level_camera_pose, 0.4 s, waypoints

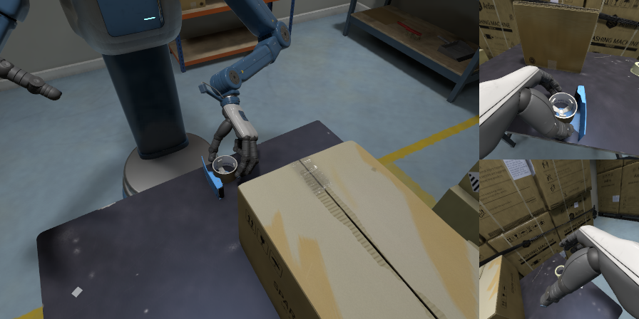R -390 313 388, 73 59 -35, -40 -4 -91, 136, tips 21 -15 175, 30 148 177, 6 149 178, -18 150 173, -40 147 146. L -54 724 639, -36 77 -52, -80 3 60, 96, tips 21 -8 177, 33 -125 178, 9 -125 178, -14 -58 92, -30 -56 82. Camera 1521, -1 74 67, 100 1 0
R402578347573559465460496409136t500500500i500500500m500500500r500500500l500500500 L487681410464577448420503560096t500500500i500500500m500500500r500500500l500500500

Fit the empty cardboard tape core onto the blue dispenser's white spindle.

R403578347 L492668416464577448420503560104t500504500i500497500m500496500r500501502l500500502
